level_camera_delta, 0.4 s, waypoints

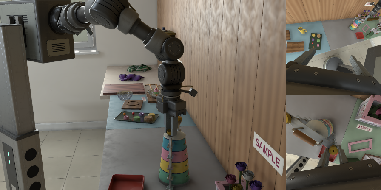R 92 420 965, 0 100 0, 53 0 -85, 26. L -326 127 1655, 53 78 -33, -43 -8 -90, 110. Base. Camera 659, 0 28 96, 100 2 0

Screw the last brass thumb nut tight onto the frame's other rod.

R500499500500523500474 L500500500 B500500500
